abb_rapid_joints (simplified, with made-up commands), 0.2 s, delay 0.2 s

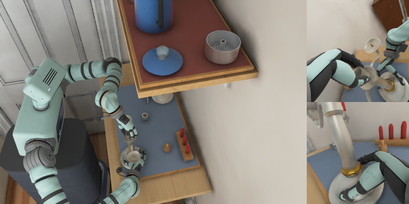R joints 40 67 -37 106 144 -47 8, 467 -141 35, -40 77 -49, 86 50 9, 81, tips 15 -7 103, 20 89 104, 5 90 105. L joints 115 25 -59 93 104 -103 92, 464 -139 237, 1 -1 -100, -83 56 -1, 22, tips 15 -22 104, 21 -55 105, 6 -59 105. Torso joints 168. Base. Camera 566 -798 1273, 1 63 -78, 100 -5 -3
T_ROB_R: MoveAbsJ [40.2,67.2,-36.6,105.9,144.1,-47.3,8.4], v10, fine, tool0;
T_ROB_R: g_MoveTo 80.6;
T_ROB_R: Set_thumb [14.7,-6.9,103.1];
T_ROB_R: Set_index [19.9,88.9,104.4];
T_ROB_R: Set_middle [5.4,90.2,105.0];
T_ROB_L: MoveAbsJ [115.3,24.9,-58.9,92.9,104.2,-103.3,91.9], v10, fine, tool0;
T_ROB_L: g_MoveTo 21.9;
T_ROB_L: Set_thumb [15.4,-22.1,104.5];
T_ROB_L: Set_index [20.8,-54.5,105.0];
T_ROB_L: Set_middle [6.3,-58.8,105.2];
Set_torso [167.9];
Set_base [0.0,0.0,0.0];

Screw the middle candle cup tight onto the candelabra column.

T_ROB_R: MoveAbsJ [40.3,67.4,-37.2,105.6,144.0,-47.8,8.8], v20, fine, tool0;
T_ROB_R: g_MoveTo 69.3;
T_ROB_R: Set_thumb [6.9,-4.8,102.9];
T_ROB_R: Set_index [19.8,88.1,105.0];
T_ROB_R: Set_middle [0.4,73.2,107.0];
T_ROB_L: MoveAbsJ [115.8,24.9,-59.3,92.2,105.0,-103.9,92.6], v20, fine, tool0;
T_ROB_L: g_MoveTo 27.6;
T_ROB_L: Set_thumb [15.0,-18.9,104.7];
T_ROB_L: Set_index [19.8,-58.2,105.0];
T_ROB_L: Set_middle [6.3,-61.2,105.2];
